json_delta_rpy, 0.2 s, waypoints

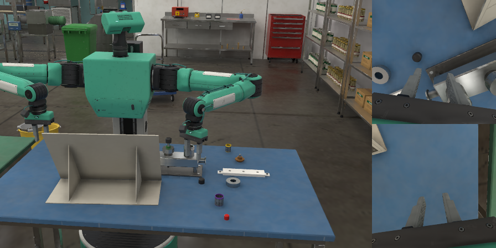R 422 -271 971, 0 1 -100, 0 -100 -1, 33. L 476 390 952, 0 0 -100, -58 -81 0, 48. Base. Camera 1963 463 1634, -94 -7 -34, -8 100 2

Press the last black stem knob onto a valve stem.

{"right": {"position": {"x": 0.0, "y": -0.1, "z": -0.1}}, "left": {"position": {"x": 18.2, "y": 26.1, "z": -39.0}, "rotation": {"roll": 0.2, "pitch": -0.3, "yaw": 0.0}}}
